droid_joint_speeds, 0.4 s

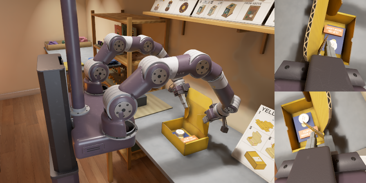R joints 4 49 22 69 58 52 -132, 567 -78 179, 11 66 -75, 99 -10 6, 23. L joints 6 40 44 53 54 54 -128, 563 92 181, 12 -65 -75, -99 -11 -7, 27. Torso joints 792. Base. Camera -136 -837 756, 35 85 -40, 93 -37 2

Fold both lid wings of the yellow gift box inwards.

[0.02, -0.15, -0.05, 0.15, -0.50, -0.23, 0.35, 0.45, 0.05, -0.09, -0.07, 0.11, -0.46, -0.10, 0.28, 0.45, 0.000, 0.000, 0.000, 0.000]
